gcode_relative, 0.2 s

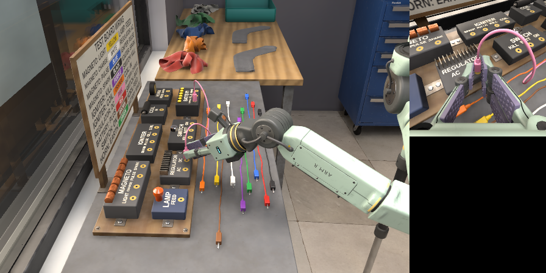R 770 82 73, 73 -42 -54, -50 -87 0, 11. Base. Camera 697 854 594, 5 -85 -52, -100 -4 -2

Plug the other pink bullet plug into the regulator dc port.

G91 G1 X0.1 Y-0.7 Z-10.6 A0.1 B0.5 C-0.1 S0.0
